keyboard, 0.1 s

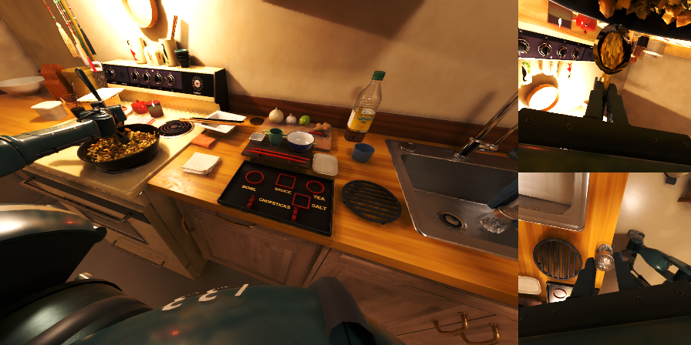R 410 235 165, 0 100 1, 8 1 -100, 28. L -570 262 641, -54 12 83, -84 2 -54, 8. Base. Head 20 42. Camera 421, 0 67 74, 100 0 0

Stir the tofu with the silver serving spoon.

R> x9 L> d1 r3 s1 x8
